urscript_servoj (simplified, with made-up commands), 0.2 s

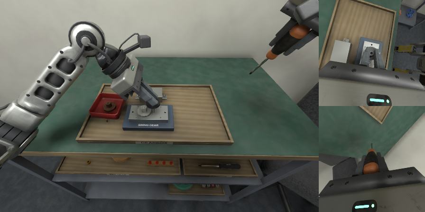R joints 119 61 -92 112 -93 90 -86, 472 -275 239, 49 -6 -87, 62 73 30, 29. L joints 52 29 -38 112 -98 93 -22, 410 39 102, 3 -60 -80, -100 -4 0, 13. Torso joints 362. Base. Head 3 46. Camera 120 4 376, 69 4 -72, 6 -100 0
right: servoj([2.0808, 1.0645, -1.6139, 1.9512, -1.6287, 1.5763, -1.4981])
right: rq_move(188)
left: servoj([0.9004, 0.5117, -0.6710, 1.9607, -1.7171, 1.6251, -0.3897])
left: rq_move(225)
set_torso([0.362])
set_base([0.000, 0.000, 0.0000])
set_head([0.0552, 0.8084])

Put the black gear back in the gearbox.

right: rq_move(211)
left: servoj([0.8891, 0.5150, -0.6752, 1.9614, -1.7244, 1.6162, -0.3976])
left: rq_move(255)
set_base([0.000, 0.000, 0.0003])
